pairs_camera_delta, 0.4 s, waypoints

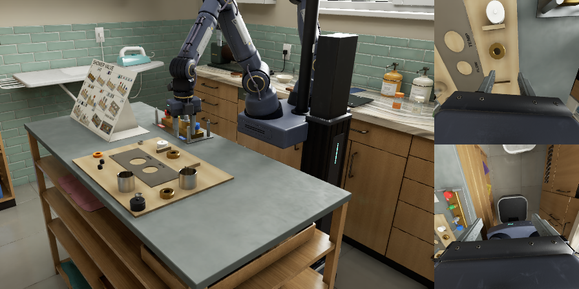R 56 -482 1730, -1 92 38, 76 -24 60, 110. L -114 -42 1284, -1 92 39, 87 -18 45, 50. Base. Camera 563, 1 -92 -38

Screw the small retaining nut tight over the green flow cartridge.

R: position x=+0 y=+0 z=+0 rotation rx=-0.1 ry=+0.0 rz=+0.0 | L: position x=-15 y=+55 z=-111 rotation rx=-0.1 ry=-40.0 rz=-16.2 grip=+4 | base forward=+0 left=+0 turn_left=+0.0
